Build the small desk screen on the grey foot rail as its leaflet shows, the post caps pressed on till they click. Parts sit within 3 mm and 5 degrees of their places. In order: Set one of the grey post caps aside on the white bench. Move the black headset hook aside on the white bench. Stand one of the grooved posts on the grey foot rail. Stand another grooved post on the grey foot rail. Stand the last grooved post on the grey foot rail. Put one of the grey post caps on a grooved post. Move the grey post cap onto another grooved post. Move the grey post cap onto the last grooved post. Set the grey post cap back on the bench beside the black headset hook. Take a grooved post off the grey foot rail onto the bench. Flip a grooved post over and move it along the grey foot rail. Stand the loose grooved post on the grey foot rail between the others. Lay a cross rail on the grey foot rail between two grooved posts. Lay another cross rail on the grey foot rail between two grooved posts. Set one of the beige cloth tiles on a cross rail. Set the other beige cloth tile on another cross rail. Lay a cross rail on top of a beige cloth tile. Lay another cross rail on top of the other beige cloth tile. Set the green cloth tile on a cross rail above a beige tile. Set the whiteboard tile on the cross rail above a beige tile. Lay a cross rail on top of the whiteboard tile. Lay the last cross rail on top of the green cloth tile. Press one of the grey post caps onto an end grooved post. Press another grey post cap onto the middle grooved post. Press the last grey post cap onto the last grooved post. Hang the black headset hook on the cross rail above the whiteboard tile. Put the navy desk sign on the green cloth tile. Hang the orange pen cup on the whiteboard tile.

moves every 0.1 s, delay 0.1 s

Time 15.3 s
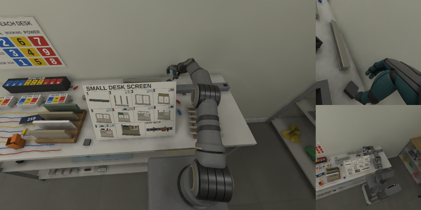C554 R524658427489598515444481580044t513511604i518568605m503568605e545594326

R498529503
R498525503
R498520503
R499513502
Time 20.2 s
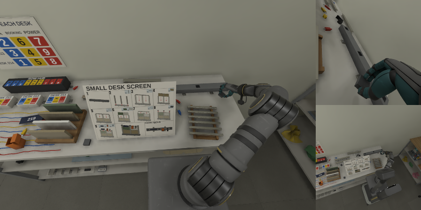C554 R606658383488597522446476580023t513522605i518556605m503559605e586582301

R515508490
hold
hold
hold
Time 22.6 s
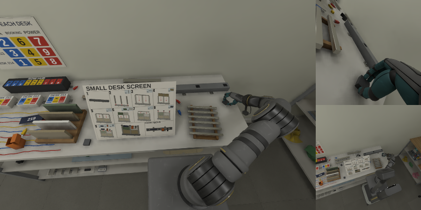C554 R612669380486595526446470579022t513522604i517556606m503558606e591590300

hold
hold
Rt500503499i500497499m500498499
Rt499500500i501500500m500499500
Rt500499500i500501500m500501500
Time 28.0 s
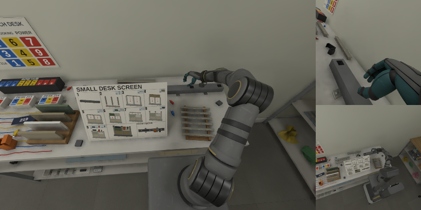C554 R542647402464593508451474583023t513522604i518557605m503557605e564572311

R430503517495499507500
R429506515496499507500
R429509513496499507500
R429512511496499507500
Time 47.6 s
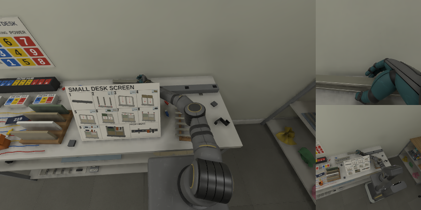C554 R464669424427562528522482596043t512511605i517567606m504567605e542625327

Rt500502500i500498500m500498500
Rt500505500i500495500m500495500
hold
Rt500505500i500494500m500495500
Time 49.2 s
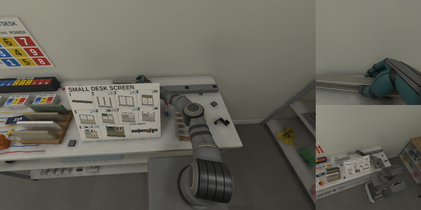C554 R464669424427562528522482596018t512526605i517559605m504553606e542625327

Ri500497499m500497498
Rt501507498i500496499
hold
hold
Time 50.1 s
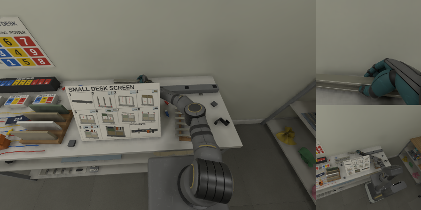C554 R467668424427562528522482596017t512526605i517558605m504553605e544624327

R541499499e534500495
R543499499
R543499499500500500500t501508497
R543499499t501509497i500495499m500496499
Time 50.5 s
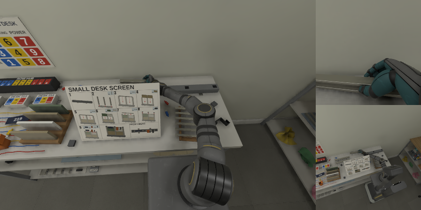C554 R480668424427562529522482596017t512526605i517558605m504553605e557624325

R544499499t501510497
R544499499t501511497
R543499499
R543499499
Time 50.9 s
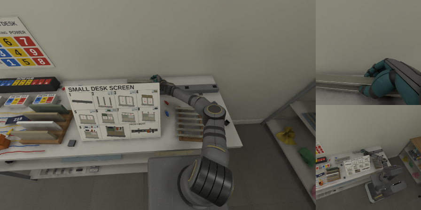C554 R493668424427562529522482596017t512526604i517558605m504553606e565622323

R543500499
R542499499
R540500499
R533500499
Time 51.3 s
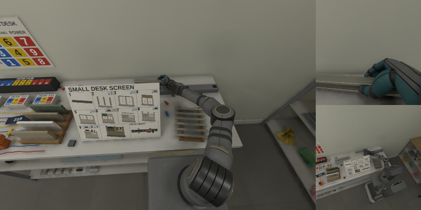C554 R506668424427562529522482596017t512526604i517558605m504553606e572619320

R526501499
R516501499
hold
hold
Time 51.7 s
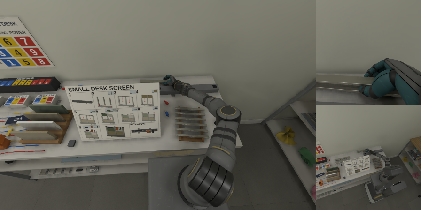C554 R514668424427562529522482596017t512526604i517558605m504553606e575618319

hold
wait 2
Rt501505498i500498499m500500499
Rt501494500i500504500m500508500
Rt501486500i500509500m500512499
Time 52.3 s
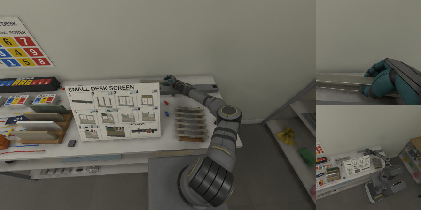C554 R514669424427562529522482596018t512526604i518559605m504555605e575618319

Rt501484500i500509500m500513500
Rt501486500
Rt500494500i500502500
Rt500496500
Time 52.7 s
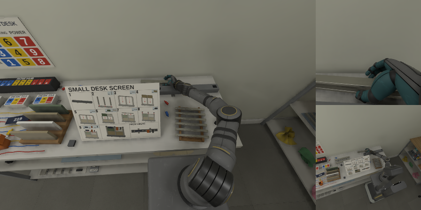C554 R514669424427562528522482596043t513512604i518568605m504567605e575618319

R501499499t499498500
R507494496
R514488494t499498500
R521483491
R522482491t499500500
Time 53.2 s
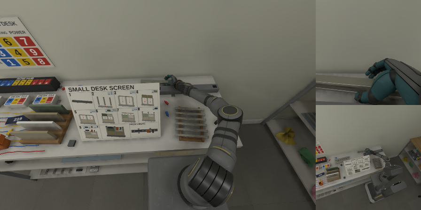C554 R517667423427562529522482596045t513510604i518567605m504567605e577615317

R517486493t500501500
hold
Rt500501500
hold
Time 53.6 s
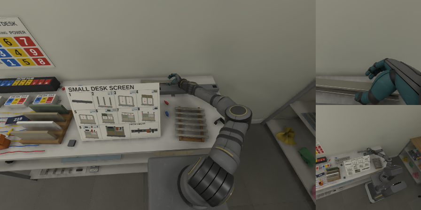C554 R521663421427562529522482596045t512510604i518567605m504567605e581612315

hold
R498498501498498495500
R496496502497496490500
R494494504495494484500
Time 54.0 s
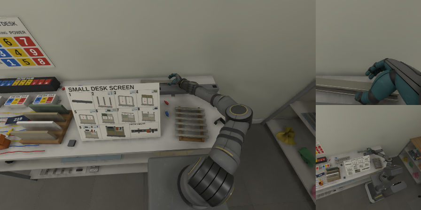C554 R521663421429565527520483596044t512510604i518567605m504567605e579609317

R493492505493494480500
R493490505492494477500
R493488506492494475500
R493486506492495475500
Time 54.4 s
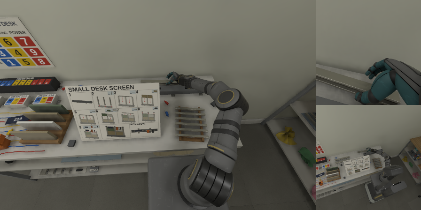C554 R519662422443581516510487599044t512511604i518567605m504567605e563592322

R492485507492496475500
R492485507491497475500
R491486507491498475500
R492488505492498477500
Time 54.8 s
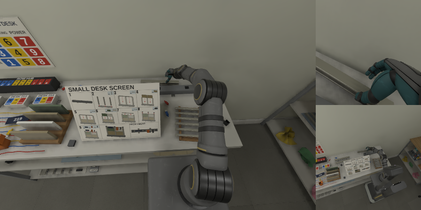C554 R517659423465594506503495600044t512511604i518567605m504567605e541585323

R493491504494499480500
R496495502496499486500
hold
hold
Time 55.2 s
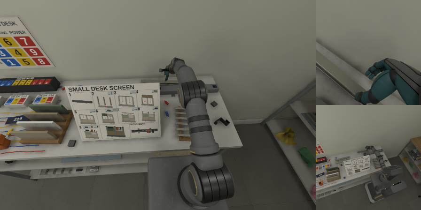C554 R516657424482598501501500600044t512511604i518567605m504567605e531587323

hold
hold
hold
R499510499500501500500
R498520498
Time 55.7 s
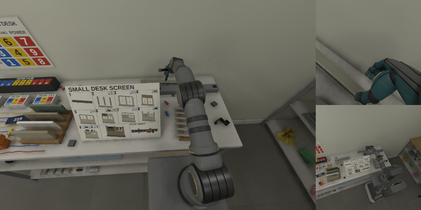C554 R516657424483599500501500600044t512511604i518567605m504567605e531587323

R497528498500502500500
R496529499
R496525500
R497521500
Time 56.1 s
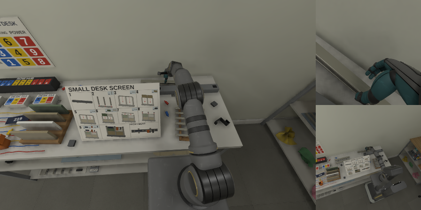C554 R515665424483599500502500600044t512511604i518567605m504567605e530591325

hold
hold
R500502500
Rt500503500i500497500m500497500
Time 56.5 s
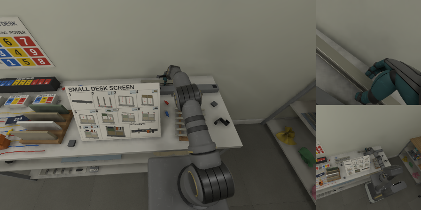C554 R514669424483599501503500600044t512511604i518567605m504567605e529593325

Rt500505500i500495500m500495500
hold
Rt500505500i500496500m500495500
Rt500504500i500496500m500495500
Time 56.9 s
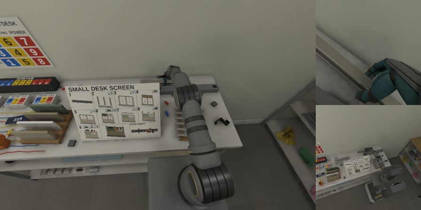C554 R514669424483599501503500600037t512514605i518563605m504563605e529593325

Rt500504500i500496500m500495500
Rt500504500i500496500m500495500
Rt500504500i500496500m500495500
Rt500504500i500496500m500495500
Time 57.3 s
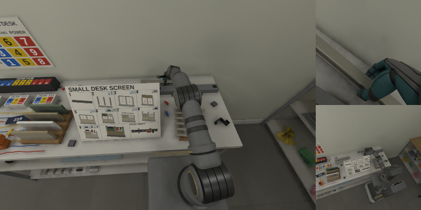C554 R514669424483599501503500600026t513519605i517558605m504557605e529593325

Rt500505500i500496500m500495500
Rt500505500i500496500m500495500
Rt500500499i500496500m499500500
Rt500504499i500499500m500498499
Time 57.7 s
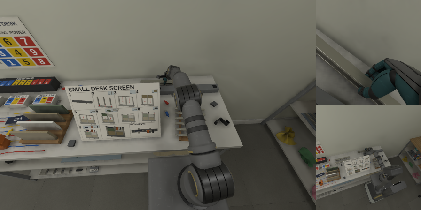C554 R514669424483599501503500600019t513522605i517555605m504553606e529593325

Rt501512497i500494498m500496498
Rt502520494i500490496m500493497
Rt502521493i500488496m500492497
Ri499488496m500492497
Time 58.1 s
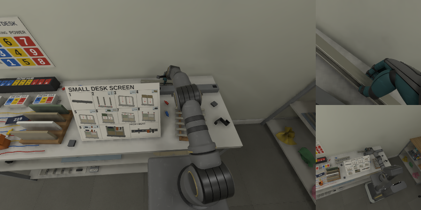C554 R514669424483599501503500600015t513526604i518553605m503553605e529593325

hold
hold
R501486500
R501473499
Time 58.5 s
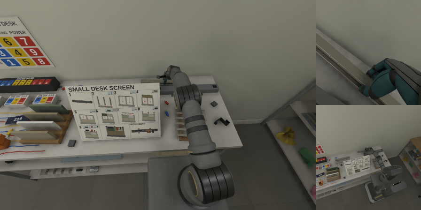C554 R514669424483599500502500600014t513526604i517554605m503553605e529593325

R501459499
R501454498501499499500
R500458495506496496500
R500465492511493493500
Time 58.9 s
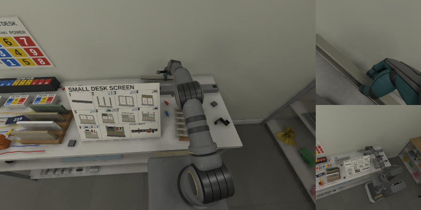C554 R514656424484599502502498600014t513526604i517554605m503553605e529585322

R500472488516491490500
R501476486518490488500t500517494i500487495m501491496
R501477484519489487500
R502478484519489486500
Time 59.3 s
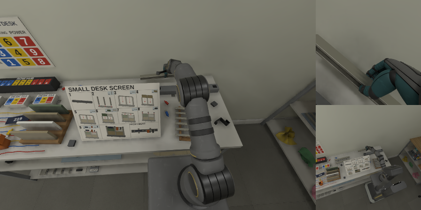C554 R514649421493598516492483598014t513526604i517553605m503553605e529576318

R502477485519488486500
R502477485519488486500
R503477485519489486500
R503476485520489486500
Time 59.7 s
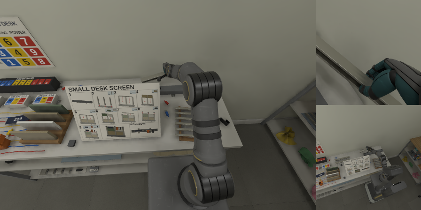C554 R516642417506592538475464590014t513526604i517553605m503553605e534565310

R502476485520488487500
R503476486520488487500
R503477486519488487500e513488487
R503478486519488486500e511489488
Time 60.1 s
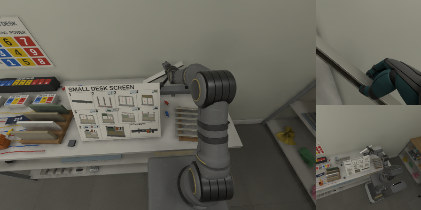C554 R517635413512582556460452578014t513526604i517553605m503553605e537561307

R503479486519489486500
R504479486520489486500
R504480486520489487500
R504481486520488487500
